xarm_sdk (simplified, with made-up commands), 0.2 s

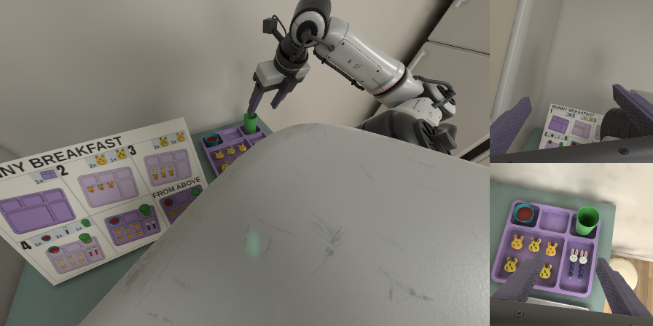R 314 -502 1060, 39 -22 -89, -49 -87 0, 80. L 93 358 1248, 82 -52 24, -58 -73 37, 128. Base. Head -58 50. Camera 111 -65 1350, 34 -55 -77, -85 -53 0
right.set_servo_cartesian([314.2, -502.0, 1059.8, -179.8, -26.6, -29.3])
right.set_gripper_position(530)
left.set_servo_cartesian([93.2, 358.2, 1247.5, 56.5, -63.8, 88.1])
left.set_gripper_position(850)
base.move(0.0, 0.0, 0.0)
head.move(-58.0, 50.0)

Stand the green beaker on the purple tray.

right.set_servo_cartesian([302.5, -490.8, 1063.9, -179.9, -25.2, -29.3])
left.set_servo_cartesian([93.2, 358.1, 1247.6, 56.5, -63.8, 88.1])
base.move(0.1, 0.0, 0.0)
